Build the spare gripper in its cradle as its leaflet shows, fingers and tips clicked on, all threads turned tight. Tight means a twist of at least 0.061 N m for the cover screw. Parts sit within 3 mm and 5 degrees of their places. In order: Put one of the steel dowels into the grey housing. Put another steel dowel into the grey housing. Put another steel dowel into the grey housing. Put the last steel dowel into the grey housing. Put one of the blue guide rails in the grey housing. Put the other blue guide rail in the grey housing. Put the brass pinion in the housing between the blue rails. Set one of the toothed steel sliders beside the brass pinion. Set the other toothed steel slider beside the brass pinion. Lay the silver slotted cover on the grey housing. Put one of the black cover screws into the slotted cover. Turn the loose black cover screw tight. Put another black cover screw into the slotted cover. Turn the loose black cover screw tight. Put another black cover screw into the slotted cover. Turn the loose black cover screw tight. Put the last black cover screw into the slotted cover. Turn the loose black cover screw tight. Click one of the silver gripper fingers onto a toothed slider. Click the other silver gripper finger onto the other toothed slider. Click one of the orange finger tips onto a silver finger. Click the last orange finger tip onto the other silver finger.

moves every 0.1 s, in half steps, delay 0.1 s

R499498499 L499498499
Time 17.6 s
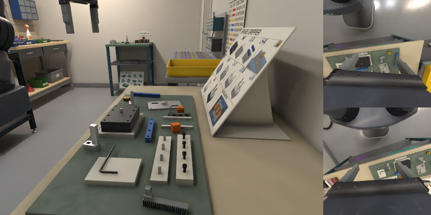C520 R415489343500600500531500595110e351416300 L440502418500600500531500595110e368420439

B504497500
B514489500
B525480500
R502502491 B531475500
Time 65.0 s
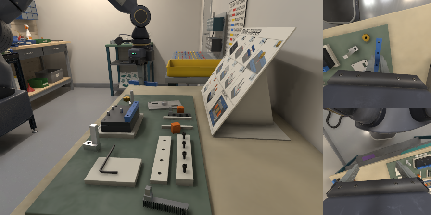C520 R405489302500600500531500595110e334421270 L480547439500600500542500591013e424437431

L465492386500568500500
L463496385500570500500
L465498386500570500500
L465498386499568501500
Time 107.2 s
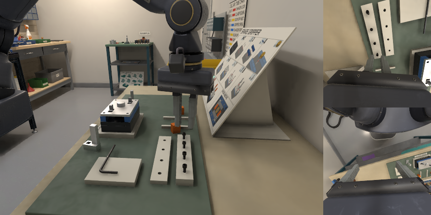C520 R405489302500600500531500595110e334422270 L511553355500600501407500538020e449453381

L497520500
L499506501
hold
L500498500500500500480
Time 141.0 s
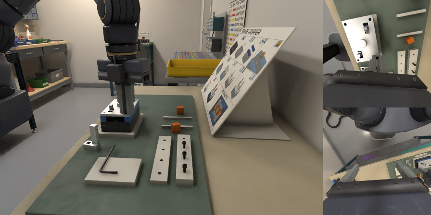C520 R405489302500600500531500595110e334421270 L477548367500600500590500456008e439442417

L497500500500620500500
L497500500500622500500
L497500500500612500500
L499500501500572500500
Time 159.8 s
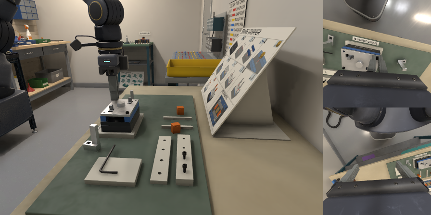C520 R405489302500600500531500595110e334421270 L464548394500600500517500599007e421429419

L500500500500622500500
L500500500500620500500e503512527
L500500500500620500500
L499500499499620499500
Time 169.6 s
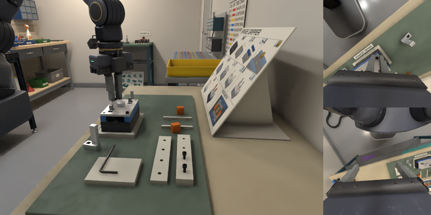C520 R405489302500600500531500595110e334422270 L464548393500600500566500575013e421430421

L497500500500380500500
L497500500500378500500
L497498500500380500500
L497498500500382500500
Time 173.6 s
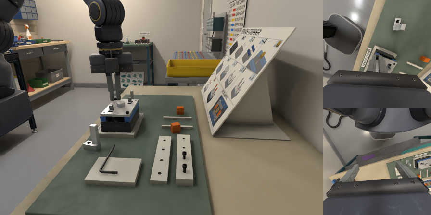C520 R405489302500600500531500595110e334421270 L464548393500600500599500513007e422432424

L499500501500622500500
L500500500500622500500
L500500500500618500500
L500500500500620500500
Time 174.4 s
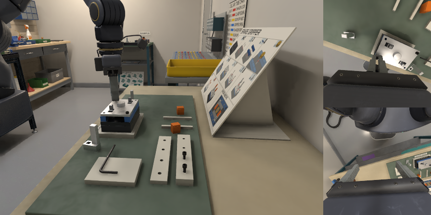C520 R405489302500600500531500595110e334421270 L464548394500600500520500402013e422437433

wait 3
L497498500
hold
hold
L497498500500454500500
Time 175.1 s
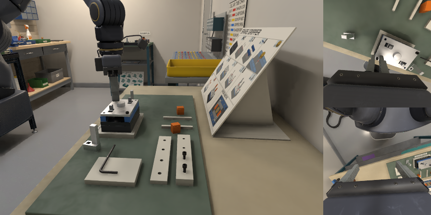C520 R405489302500600500531500595110e334421270 L465548394500600500520500402012e422437433

L497498500500406500500
L497498500500382500500
L497498500500382500500
L497498500500380500500e499490483
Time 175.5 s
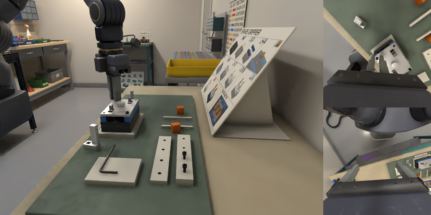C520 R405489302500600500531500595110e334421270 L465548394500600500574500433012e422435430

L497498500500382500500
L497498500500378500500
L499498499500382500500
L497498500501382501500
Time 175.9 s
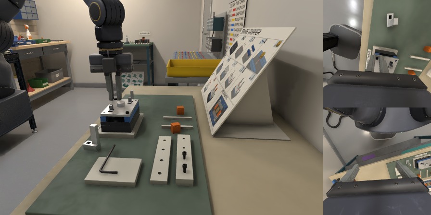C520 R405489302500600500531500595110e335421270 L464548394500600500599500512012e422432426

L497498500500382500500
L499498499500380500500
L497498500500380500500
L499500499500382500500
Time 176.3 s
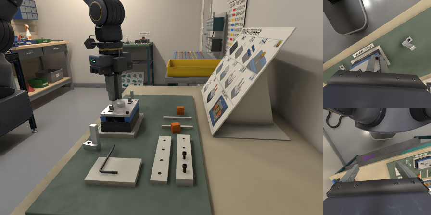C520 R405489302500600500531500595110e335421270 L464548393500600500558500582012e421430422

L497500500500380500500e499494483
L497498500500380500500
L499498501500380500500
L499498499500382500500
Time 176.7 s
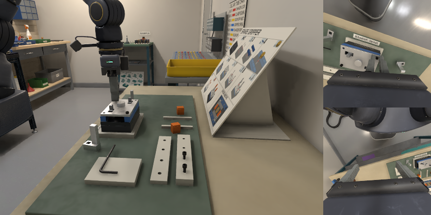C520 R405489302500600500531500595110e335421270 L464548394500600500477500597012e421429417

L499498499500380500500
L497498500500380500500
L497498500500380500500
L497500500500380500500
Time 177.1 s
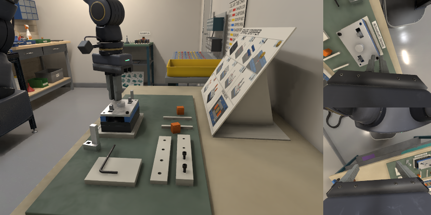C520 R405489302500600500531500595110e335421270 L464548393500600500407500537012e421427411

L500498500501380499500e499496477
L499498501501380499500
L497498500500378500500
L497500500500380500500
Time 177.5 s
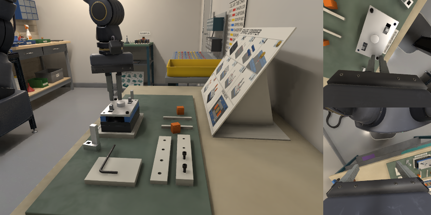C520 R405489302500600500531500595110e335421270 L464548394500600500407500464012e420426407

L499500499500390500488
L497498500500426500500
hold
L499498501
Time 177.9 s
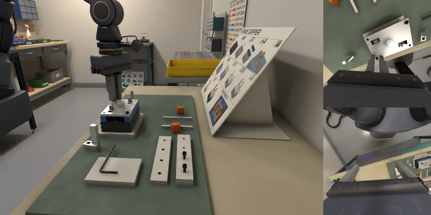C520 R405489302500600500531500595110e334421270 L464548393500600500446500416012e420425401

hold
hold
L500500500500508497500
L500500500500546497500
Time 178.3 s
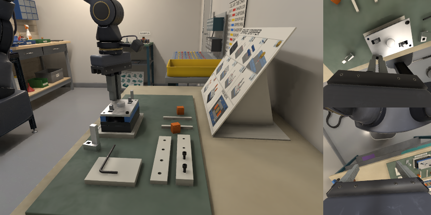C520 R405489302500600500531500595110e334421270 L464548393499600500446500416007e420425401

L500500500500590500500
L500500500500616500500
L499500499500620500500
L499500499500620500500
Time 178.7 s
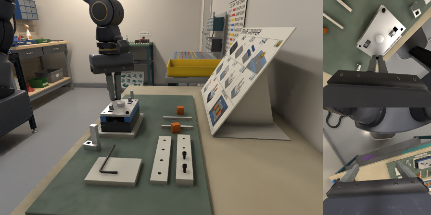C520 R405489302500600500531500595110e334421270 L464548393500600500407500462007e420426405

L499500499500624500500
L499500499499620501500
L497500500499620501500
L497500500499620501500e502510534
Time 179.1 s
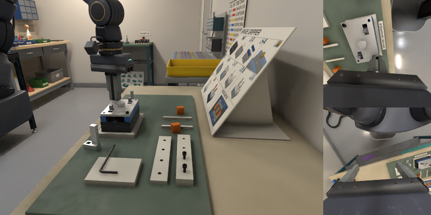C520 R405489302500600500531500595110e334421270 L464548393500600501411499546007e421427410

L497500500499618499500
L497500500499618499500
L497500500500618500500
L497500500501620501500
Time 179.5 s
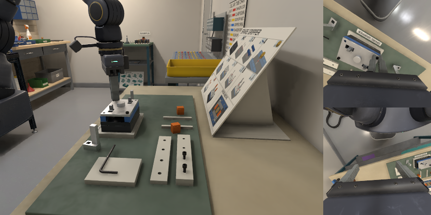C520 R405489302500600500531500595110e334422270 L464548393500600500486500599007e421429418

L497500500500620500500
L497500500500618500500
L499500501500620500500
L499500501500620500500
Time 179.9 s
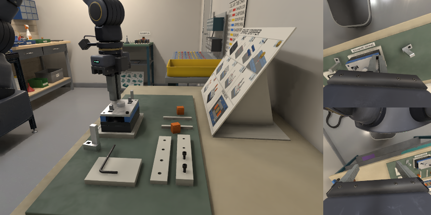C520 R405489302500600500531500595110e334422270 L464548393500600500565500576007e421430422

L499500501500620500500
L499498501501622499500
L500498500501618499500e504512525
L500498500500620500500
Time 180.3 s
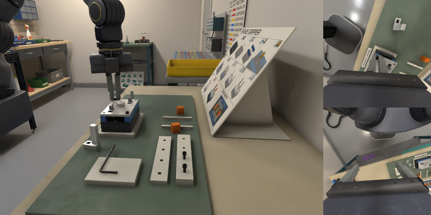C520 R405489302500600500531500595110e334422270 L464548394500600500599500512007e421432425

L499498499500620500500
L499500499500618500500
L499500499500622500500
L499500501500620500500
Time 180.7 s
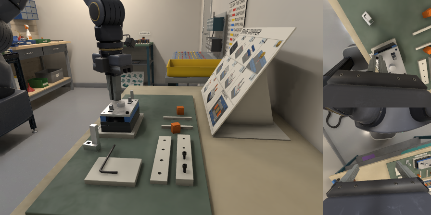C520 R405489302500600500531500595110e334421270 L464548393500600501575501434008e422434430

L499498501499614499500
L499498499499574499500
L497498500500530500500
L497500500500506500500
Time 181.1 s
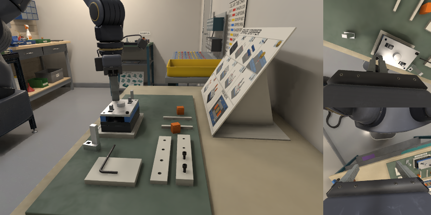C520 R405489302500600500531500595110e334421270 L465548394500600500521500402007e422436433

hold
hold
L497498500500500500510
L497498500500500500508
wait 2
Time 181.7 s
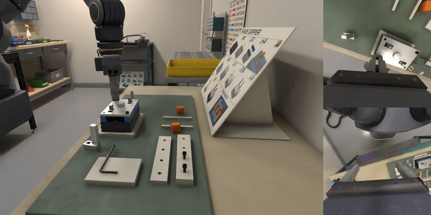C520 R405489302500600500531500595110e335421270 L465548394500600500520500402011e422437433

hold
hold
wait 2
L499488499500498500500
L502476494500494500505
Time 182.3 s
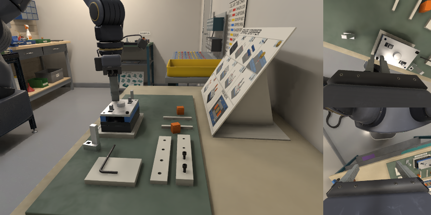C520 R405489302500600500531500595110e335421270 L464548394500600500520500402015e422437433

L517468475500474500500
L534468453500450500500
L552476429500428500500
L564486415500412500500
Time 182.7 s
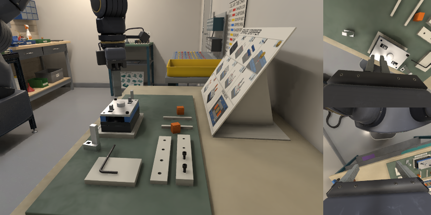C520 R405489302500600500531500595110e334421270 L470542387500600500543500410020e426436428

L568496408500406500500
L571498405501402499500e568534432
L568498408501404499500
L568498408500404500500
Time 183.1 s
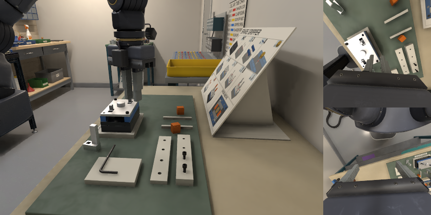C520 R405489302500600500531500595110e334421270 L482541371500600500585500448020e437441419

L570498407499402499500
L567500410499404499500
L568502408500402497500
L567508412501408499500
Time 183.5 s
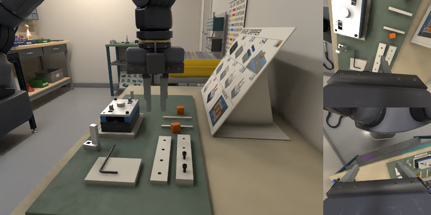C520 R405489302500600500531500595110e334422270 L497541352499600500599501514020e447448401

L556524424501422499500
L545538441499438499500
L526540464499462499500
L511528488499484499500
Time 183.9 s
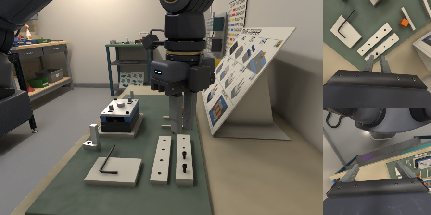C520 R405489302500600500531500595110e334422270 L509546335499600500576500565020e453459383

L501514499
hold
hold
hold
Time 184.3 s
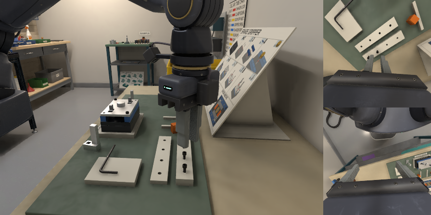C520 R405489302500600500531500595110e334422270 L510550334500600500571500570020e455462381

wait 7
L500498503
hold
hold
hold
L497514500
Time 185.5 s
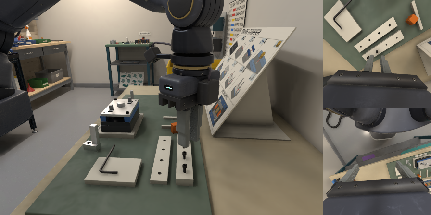C520 R405489302500600500531500595110e334422270 L511550334500600500571500570020e455462381

L499528501
L497536503
L499532501
L499520501
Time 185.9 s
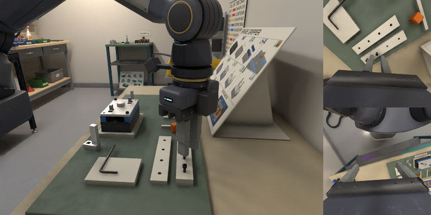C520 R405489302500600500531500595110e334422270 L511556334500600500571500570020e456465381

hold
hold
L497498500500498500480
hold
hold
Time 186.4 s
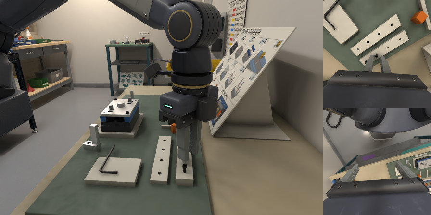C520 R405489302500600500531500595110e334422270 L511557334500600500571500571020e456466380

hold
hold
hold
hold
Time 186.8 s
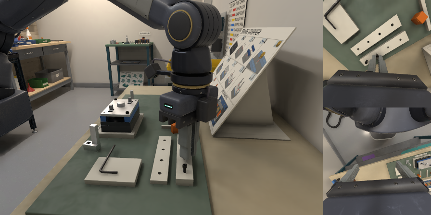C520 R405489302500600500531500595110e334422270 L511557334500600500570500571007e456466380

L499498501
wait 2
L499486501
L499470501
L497454500
L495444503500502500500
L480440514500504500500
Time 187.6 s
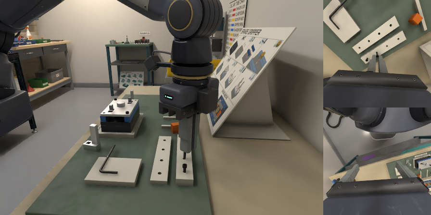C520 R405489302500600500531500595110e334422270 L511552334500600500570500571007e455463381

L458440529500508500500e476442543
L429456547500514500500e465430563
L409474564500518500500
L398490570501520501500
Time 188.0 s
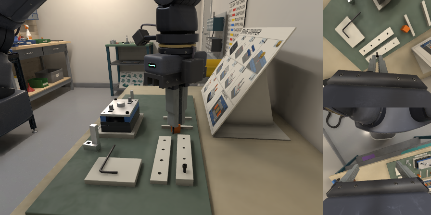C520 R405489302500600500531500595110e334421270 L503541339500600500574500567007e450452389

L394496571501520501500
L395500570500520503500
L395500573500520503500
L403498567500518500500
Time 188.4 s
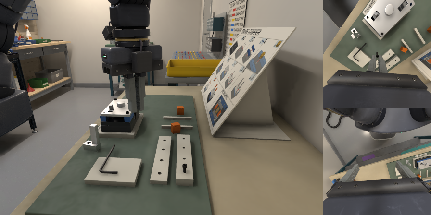C520 R405489302500600500531500595110e334421270 L482540354500600500583500556007e438438402

L416498559500516500500
L437498543501512501500
L460500526501508501500
L481500512
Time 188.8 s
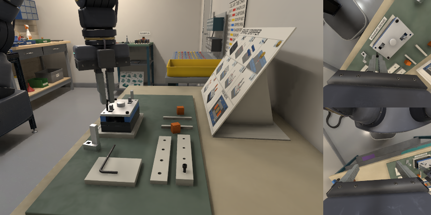C520 R405489302500600500531500595110e334421270 L465540366500600500589500546007e427431411

hold
hold
hold
hold
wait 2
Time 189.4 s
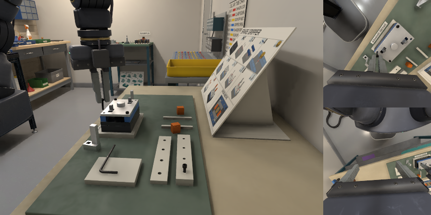C520 R405489302500600500531500595110e334421270 L463540367500600500590500544007e425430412

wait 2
L500504500
L500508500
L499510501
L499510501
L499510501
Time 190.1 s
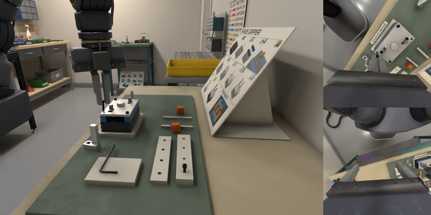C520 R405489302500600500531500595110e334421270 L463542367500600501590500544007e426430412

L497508500
L497504500
hold
hold
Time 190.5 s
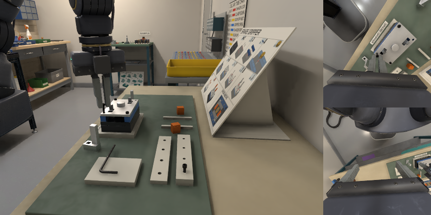C520 R405489302500600500531500595110e334421270 L463544367500600500590500544007e427431411

L497506500
L496514499
L496520499
L497518500500510500500
